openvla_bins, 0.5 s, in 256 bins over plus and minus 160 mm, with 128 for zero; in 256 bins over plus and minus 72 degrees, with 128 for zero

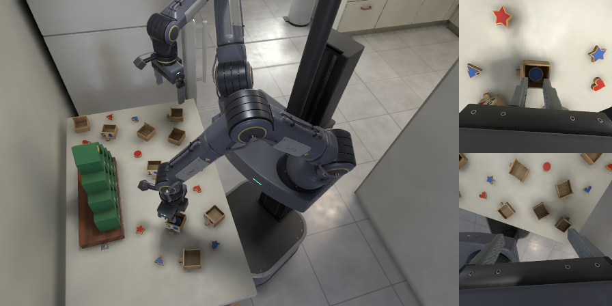R -198 -209 1041, -6 60 80, -68 -61 41, 110. L -179 202 1022, -7 60 80, 33 -74 59, 26. Base. Camera 1012, 7 -60 -80

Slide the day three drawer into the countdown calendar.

128 128 128 128 128 128 255 122 131 110 134 145 173 71 128 128 128
